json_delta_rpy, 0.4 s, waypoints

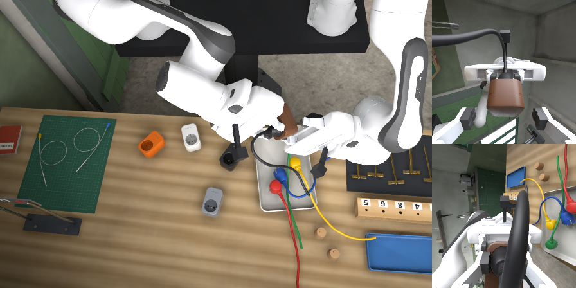R 703 100 309, 22 84 -49, 0 -50 -87, 33. L 683 156 274, 0 -87 50, 0 50 87, 76. Camera 1069 51 1083, -39 -10 -92, -4 100 -9

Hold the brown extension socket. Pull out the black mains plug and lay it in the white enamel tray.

{"right": {"position": {"x": -0.3, "y": 26.8, "z": -15.8}, "rotation": {"roll": 0.1, "pitch": 0.0, "yaw": -0.2}, "grip": 0.00}, "left": {"position": {"x": -0.1, "y": -0.1, "z": 0.0}, "rotation": {"roll": 0.1, "pitch": -0.1, "yaw": 0.0}, "grip": 0.37}}
